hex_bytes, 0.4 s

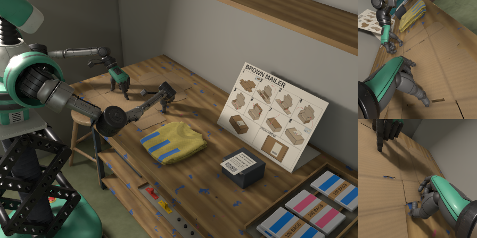R -72 1057 1600, -1 99 17, -6 -17 98, 20, tips 18 21 108, 17 69 108, 6 43 74, -10 40 66, -22 38 60. L -293 1048 1704, 2 100 -1, -74 2 67, 75, tips 15 17 120, 15 -103 124, 6 -44 74, -10 -40 66, -22 -39 60. Base. Camera 1060, 0 58 82, 100 0 0

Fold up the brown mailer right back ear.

81283B756800800800F2E7F38207ED80080080080080080080080080080080080080080080080080080037D8008008008027D87F3800800800800800800800800800800800800
